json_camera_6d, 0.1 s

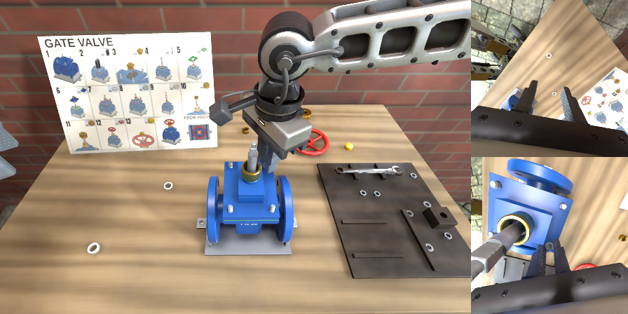R 59 9 421, 0 66 75, -50 -65 57, 14. L -284 -4 273, 0 66 75, -50 -65 57, 43. Base. Head 0 49. Camera 476, 0 -66 -75
{"right": {"position": [0.059, 0.009, 0.421], "rotation": [-0.864, 0.376, -0.334, -0.503, -0.650, 0.569], "gripper": 0.014}, "left": {"position": [-0.284, -0.004, 0.273], "rotation": [-0.868, 0.374, -0.328, -0.497, -0.652, 0.572], "gripper": 0.043}, "base": [0.000, 0.000, 0.000], "head": [0.000, 0.849]}

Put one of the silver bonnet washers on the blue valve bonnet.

{"right": {"position": [0.059, 0.009, 0.421], "rotation": [-0.864, 0.376, -0.334, -0.503, -0.650, 0.569], "gripper": 0.029}, "left": {"position": [-0.284, -0.004, 0.273], "rotation": [-0.868, 0.374, -0.328, -0.497, -0.652, 0.572], "gripper": 0.043}, "base": [0.000, 0.000, 0.000], "head": [0.000, 0.849]}
